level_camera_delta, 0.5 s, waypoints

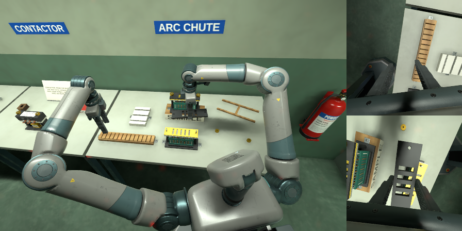R 53 688 659, 1 100 1, 2 1 -100, 58. L -382 646 548, 0 100 0, -17 0 98, 60. Base. Camera 923, -4 73 68, 100 6 0

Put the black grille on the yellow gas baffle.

R451551453500518501492 L500500500 B500500500
